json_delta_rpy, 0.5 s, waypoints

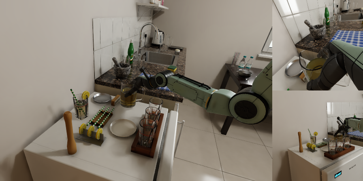R 649 -321 109, 69 14 -70, 20 -98 0, 90, tips 19 5 149, 27 115 151, 5 112 150, -16 111 146. Camera 407 459 527, 22 -87 -45, -95 -29 9

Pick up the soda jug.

{"arm": {"position": {"x": -6.7, "y": 11.9, "z": 5.5}, "rotation": {"roll": -0.5, "pitch": 2.5, "yaw": 7.0}, "grip": 0.66, "thumb": {"thumb_x": 4.9, "thumb_y": 37.1, "thumb_z": -4.1}, "index": {"index_x": 0.2, "index_y": -12.6, "index_z": 2.1}, "middle": {"middle_x": 0.4, "middle_y": -13.1, "middle_z": -0.3}, "ring": {"ring_x": 0.1, "ring_y": 0.1, "ring_z": 0.0}}}
